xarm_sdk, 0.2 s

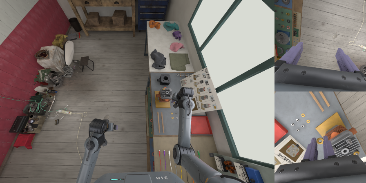R 445 -328 248, 1 0 -100, 48 88 0, 20. L 250 200 288, 0 0 -100, 0 100 0, 94. Base. Head -2 66. Camera 219 -2 1008, 40 -1 -92, -3 -100 0
right.set_servo_cartesian([444.9, -328.0, 247.9, 179.7, 0.2, 151.4])
right.set_gripper_position(183)
left.set_servo_cartesian([250.3, 200.4, 288.3, -180.0, -0.1, -180.0])
left.set_gripper_position(850)
base.move(0.0, 0.0, 0.0)
head.move(-1.5, 66.3)

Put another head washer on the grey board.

right.set_servo_cartesian([413.9, -330.8, 202.2, 179.8, 0.0, 155.0])
right.set_gripper_position(156)
left.set_servo_cartesian([250.6, 200.3, 288.4, -180.0, 0.0, -180.0])
base.move(0.2, 0.1, 0.0)
